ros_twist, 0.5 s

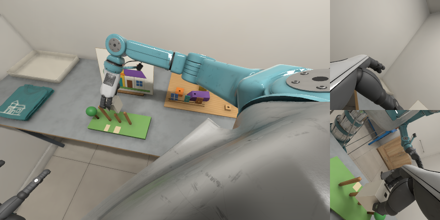R 495 -58 203, 26 22 -94, -63 77 1, 44, tips 15 16 124, 21 75 126, 4 75 125. L 367 232 277, 69 -73 -1, -71 -66 -25, 96, tips 15 12 123, 21 -106 124, 4 -106 125. Base. Head -38 58. Camera 99 -42 642, 42 -33 -85, -62 -79 0

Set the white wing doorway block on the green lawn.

right_twist: {linear: {x: -0.008, y: 0.026, z: -0.032}, angular: {x: 0.00, y: 0.00, z: 0.06}}
right_gripper: {position: 0.029}
right_thumb: {thumb_x: 0.000, thumb_y: 0.000, thumb_z: 0.000}
right_index: {index_x: 0.000, index_y: 0.000, index_z: 0.000}
right_middle: {middle_x: 0.000, middle_y: 0.000, middle_z: 0.000}
left_twist: {linear: {x: 0.000, y: 0.000, z: 0.000}, angular: {x: 0.00, y: 0.00, z: 0.00}}
left_gripper: {position: 0.096}
left_thumb: {thumb_x: 0.000, thumb_y: 0.000, thumb_z: 0.000}
left_index: {index_x: 0.000, index_y: 0.000, index_z: 0.000}
left_middle: {middle_x: 0.000, middle_y: 0.000, middle_z: 0.000}
cmd_vel: {linear: {x: 0.000, y: 0.000}, angular: {z: 0.000}}
head: {pan: 0.00, tilt: 0.00}
